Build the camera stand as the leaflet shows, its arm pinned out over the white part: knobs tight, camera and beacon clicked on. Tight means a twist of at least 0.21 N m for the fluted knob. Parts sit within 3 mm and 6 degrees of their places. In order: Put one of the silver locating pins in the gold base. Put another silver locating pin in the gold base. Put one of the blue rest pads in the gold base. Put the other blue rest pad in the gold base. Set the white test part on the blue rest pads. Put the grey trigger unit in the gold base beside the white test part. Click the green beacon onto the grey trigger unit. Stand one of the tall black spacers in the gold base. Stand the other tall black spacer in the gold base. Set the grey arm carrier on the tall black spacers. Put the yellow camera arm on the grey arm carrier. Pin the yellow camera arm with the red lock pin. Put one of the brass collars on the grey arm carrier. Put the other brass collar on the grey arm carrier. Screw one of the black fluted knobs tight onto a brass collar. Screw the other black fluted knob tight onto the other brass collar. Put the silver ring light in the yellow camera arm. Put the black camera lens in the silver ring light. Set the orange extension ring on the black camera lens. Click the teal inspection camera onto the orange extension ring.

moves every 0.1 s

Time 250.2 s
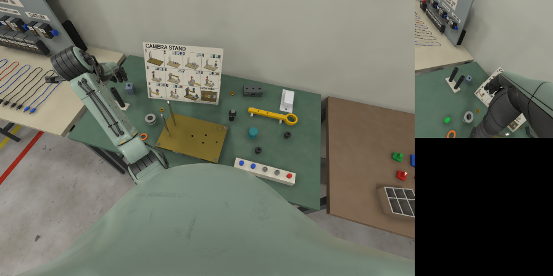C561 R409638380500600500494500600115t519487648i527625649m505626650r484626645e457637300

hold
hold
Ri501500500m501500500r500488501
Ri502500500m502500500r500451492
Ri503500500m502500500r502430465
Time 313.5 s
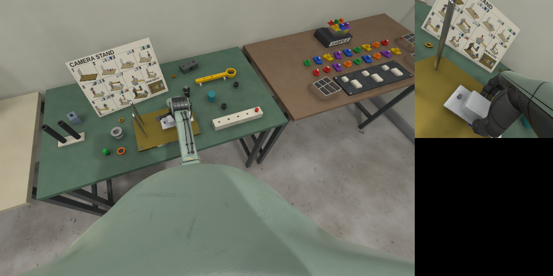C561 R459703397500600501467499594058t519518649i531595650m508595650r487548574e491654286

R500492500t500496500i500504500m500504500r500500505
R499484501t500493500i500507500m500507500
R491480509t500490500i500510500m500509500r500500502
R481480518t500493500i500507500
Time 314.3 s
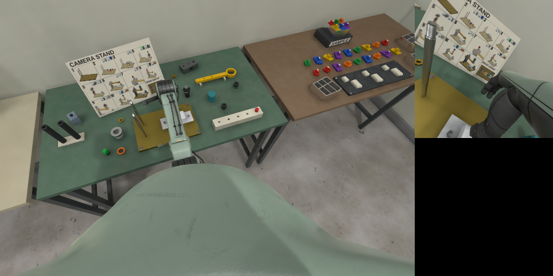C561 R444694410500600499469501595078t519507649i531605650m508605650r487548580e483645301

R477499515501502500500
R484500508501502500500
R492501503
hold
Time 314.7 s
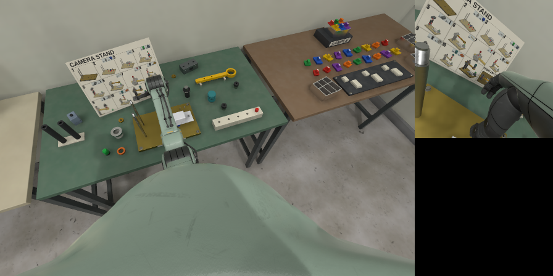C561 R437694415500600500471500596078t519507649i531605650m508605650r487548580e479640307

hold
hold
B502500503
B506500509
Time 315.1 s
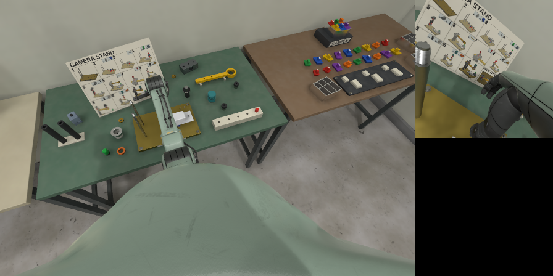C561 R437694415500600500471500596078t519507649i531605650m508605650r487548580e478641307

R500500501 B509500514
B507500511
hold
B502500501
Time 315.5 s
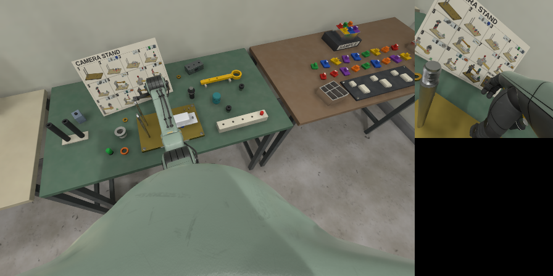C561 R437694415500600500471500596078t519507649i531605650m508605650r487548580e479641305

B502500502
B503500504
B504500506
B505500508
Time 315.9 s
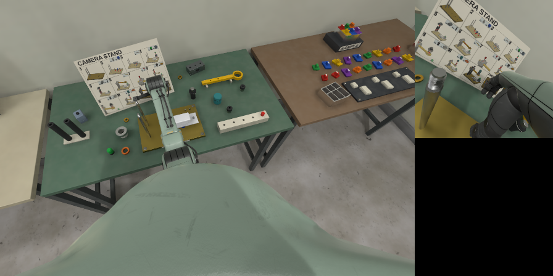C561 R437694415500600500471500596078t519507649i531605650m508605650r487548580e478641307

B506500509
B507500510
B508500511
B508500512
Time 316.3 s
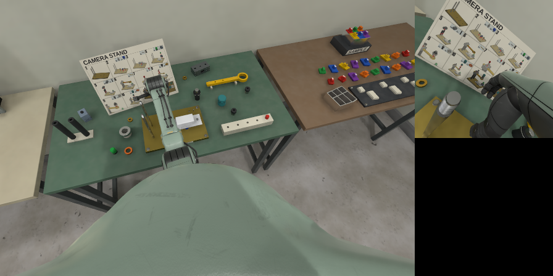C561 R437694415500600500471500596078t519507649i531605650m508605650r487548580e478641307

B509500513
B510500513
B510500514
B510500515
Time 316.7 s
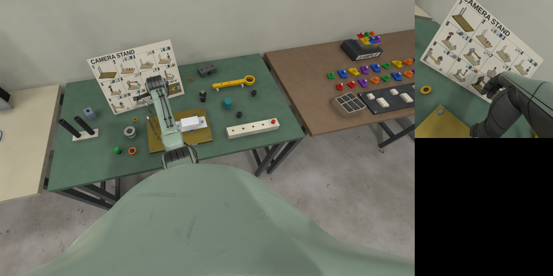C561 R437694415500600500471500596078t519507649i531605650m508605650r487548580e479641306

B510500515
B510500515
B511500515
B511500515
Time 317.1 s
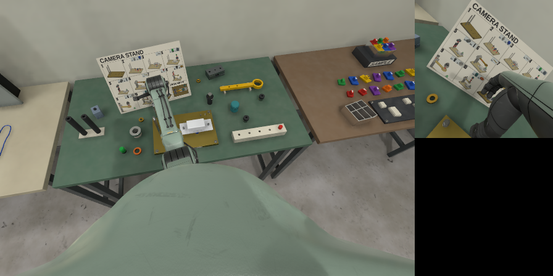C561 R437694415500600500471500596078t519507649i531605650m508605650r487548580e479641307

B510500515
B510500514
B510500513
B509500513
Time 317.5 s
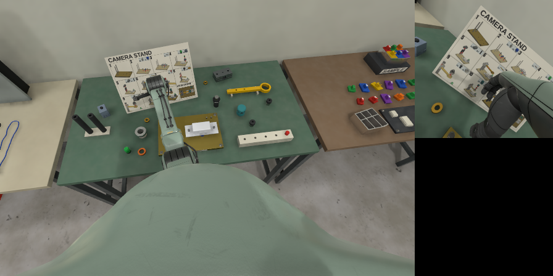C561 R437694415500600500471500596078t519507649i531605650m508605650r487548580e479641306

B508500513
B508500511
B508500510
B507500509
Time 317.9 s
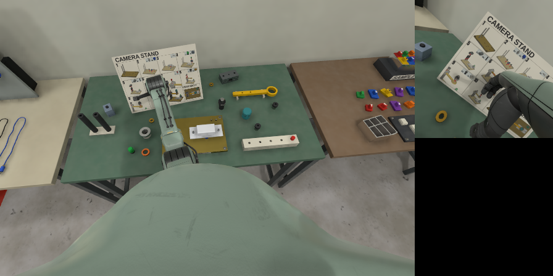C561 R437694415500600500471500596078t519507649i531605650m508605650r487548580e479641306

B505500508
B504500507
B504500505
B503500504
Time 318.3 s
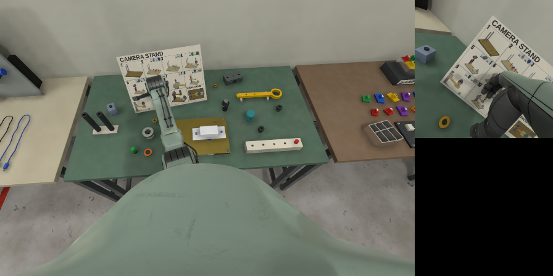C561 R437694415500600500471500596078t519507649i531605650m508605650r487548580e479641307

hold
hold
B501500500
hold
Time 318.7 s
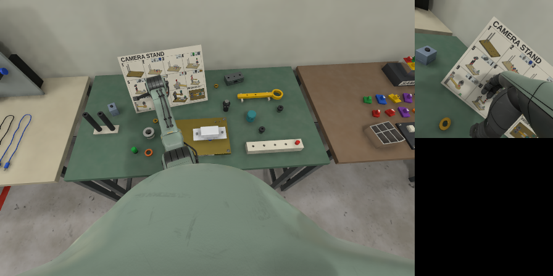C561 R437694415500600500471500596078t519507649i531605650m508605650r487548580e479641307

B501500501
B501500502
B501500502
B502500503
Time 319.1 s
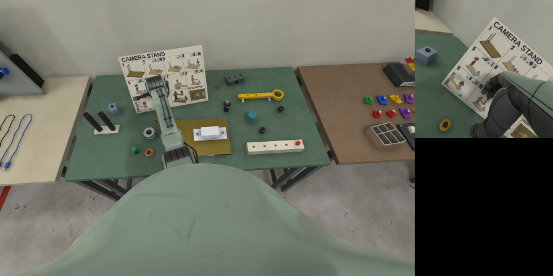C561 R437694415500600500471500596078t519507649i531605650m508605650r487548580e479641306

B503500503
B503500504
B503500504
B503500505
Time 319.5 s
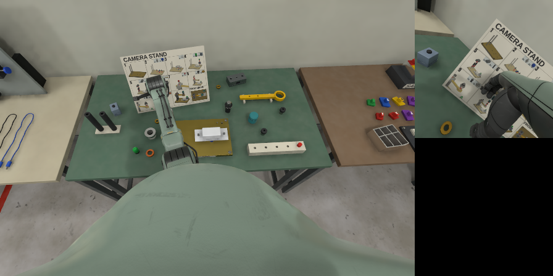C561 R437694415500600500471500596078t519507649i531605650m508605650r487548580e479641306

B503500505
B503500506
B504500506
B505500506
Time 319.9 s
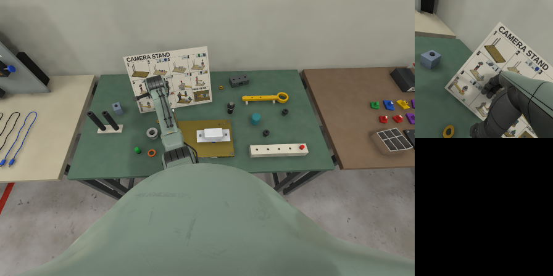C561 R437694415500600500471500596078t519507649i531605650m508605650r487548580e479641307

B505500506
B504500507
B504500507
B505500507
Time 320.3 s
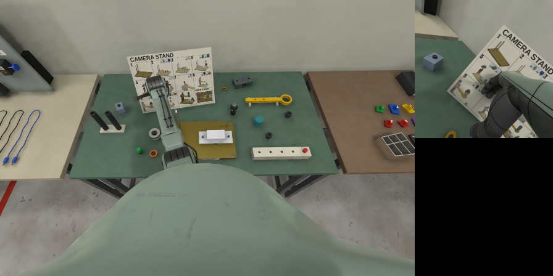C561 R437694415500600500471500596078t519507649i531605650m508605650r487548580e479641306

Rm500501500 B506500507
B506500508
B505500508
B505500507
